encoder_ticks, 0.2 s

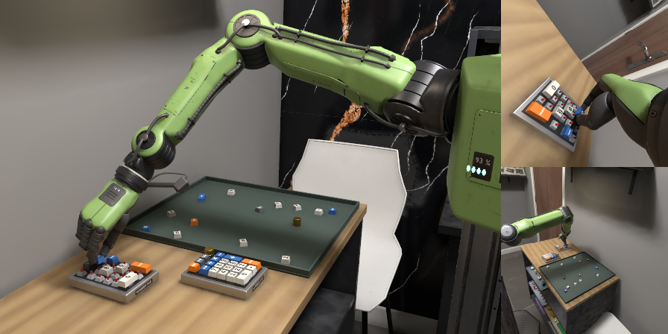R joints -46 116 89 2 85, 532 -505 59, 19 -30 -94, 90 43 4, 4, tips 16 33 124, 16 59 126, 6 44 69, -10 41 61. Torso joints 587. Base. Camera 830 326 500, -59 -75 -31, -79 62 1
1529,3372,3063,2072,3011,4,16,33,124,16,59,126,6,44,69,-10,41,61,587,0,0,2048

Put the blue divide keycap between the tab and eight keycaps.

1520,3380,3064,2065,3016,0,17,38,124,17,55,125,6,44,69,-10,41,61,587,0,0,2048
